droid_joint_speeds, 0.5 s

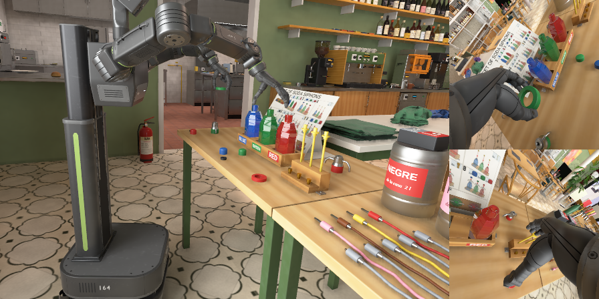R joints 121 39 -124 91 79 -61 69, 624 -220 991, 0 0 -100, 97 -25 0, 81, tips 13 -17 100, 18 96 100, 4 97 102, -11 98 98, -23 92 83. L joints 125 64 -111 128 79 -65 54, 466 198 1009, 0 0 -100, -97 23 0, 46, tips 13 -10 105, 20 -68 106, 5 -67 105, -8 -35 47, -18 -35 43. Torso joints 639. Base. Camera 401 -1282 1123, 6 96 -28, 100 -5 5

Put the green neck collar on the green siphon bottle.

[0.02, 0.02, 0.00, 0.04, -0.01, -0.01, 0.02, 0.00, 0.000, 0.000, 0.000, 0.000, 0.000, 0.000, 0.000, 0.000, 0.000, 0.000, 0.000, 0.000, 0.000, 0.000, 0.000, 0.01, 0.02, 0.01, 0.04, 0.00, -0.01, 0.02, 0.63, 0.000, 0.000, 0.000, 0.000, 0.000, 0.000, 0.000, 0.000, 0.000, 0.000, 0.000, 0.000, 0.000, 0.000, 0.000, 0.000, 0.210, 0.071, -0.225]
